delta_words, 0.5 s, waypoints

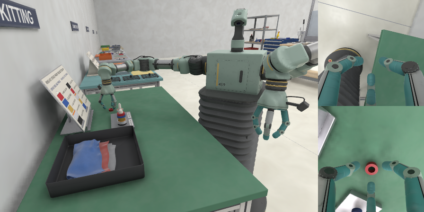R -344 449 1179, 0 100 0, 93 0 36, 52, tips 0 -34 147, 29 17 146, -30 17 146. L 350 341 571, -9 99 -14, -55 -17 -82, 38, tips 0 27 146, 23 -13 146, -23 -13 146. Base. Camera 481, -2 37 93, 100 5 0

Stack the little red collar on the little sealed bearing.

R down 16 near 1 tipaway 0t500501500i500500500m500501500 L right 0 tipaway 0 close 1t500501500i500500500m500500500
